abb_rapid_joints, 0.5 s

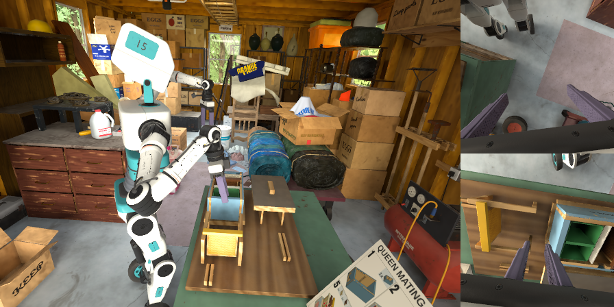R joints -43 61 75 135 84 -113 43, 258 -479 185, 22 -9 -97, 47 88 2, 32. L joints 139 37 -126 100 -54 82 -131, 439 199 266, 0 0 -100, 0 100 0, 128. Torso joints 394. Base. Camera -101 -1201 689, 42 83 -37, 90 -44 5
T_ROB_R: MoveAbsJ [-43.5,60.6,75.1,135.1,83.8,-113.3,42.9], vmax, fine, tool0;
T_ROB_R: g_MoveTo 32.3;
T_ROB_L: MoveAbsJ [138.6,36.6,-126.3,100.3,-53.6,82.0,-131.4], vmax, fine, tool0;
T_ROB_L: g_MoveTo 128.0;
Set_torso [394.4];
Set_base [0.0,0.0,0.0];

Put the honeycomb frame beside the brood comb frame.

T_ROB_R: MoveAbsJ [-49.8,49.8,85.2,121.5,76.5,-112.1,15.4], vmax, fine, tool0;
T_ROB_R: g_MoveTo 35.3;
T_ROB_L: MoveAbsJ [138.6,36.6,-126.4,100.4,-53.6,82.0,-131.4], vmax, fine, tool0;
Set_base [0.0,-0.1,0.0];
